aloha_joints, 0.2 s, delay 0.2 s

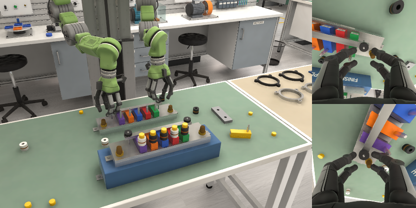R joints -27 -16 68 46 32 -120 30, 475 -40 80, 9 -12 -99, 80 59 0, 34, tips 19 -25 147, 18 25 146, -18 25 147, -18 -25 147. L joints -4 -35 66 76 39 -124 -21, 440 193 100, 14 6 -99, -40 92 0, 34, tips 19 25 146, 18 -25 147, -18 -25 147, -18 25 146. Torso joints 768. Base. Camera 1433 -18 680, -84 16 -52, 19 98 0
[-0.062, -0.605, 1.156, 1.325, 0.682, -2.162, -0.363, 0.27, 0.019, 0.025, 0.146, 0.018, -0.025, 0.147, -0.018, -0.025, 0.147, -0.018, 0.025, 0.146, -0.466, -0.277, 1.193, 0.808, 0.567, -2.096, 0.523, 0.27, 0.019, -0.025, 0.147, 0.018, 0.025, 0.146, -0.018, 0.025, 0.147, -0.018, -0.025, 0.147, 0.768, 0.000, 0.000, 0.000]

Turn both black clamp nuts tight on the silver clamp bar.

[-0.067, -0.586, 1.115, 1.302, 0.635, -2.112, -0.249, 0.27, 0.019, 0.025, 0.146, 0.018, -0.025, 0.146, -0.018, -0.024, 0.147, -0.018, 0.025, 0.146, -0.466, -0.275, 1.187, 0.814, 0.570, -2.102, 0.528, 0.27, 0.019, -0.025, 0.146, 0.018, 0.025, 0.146, -0.018, 0.025, 0.146, -0.018, -0.025, 0.147, 0.768, 0.000, 0.000, 0.000]
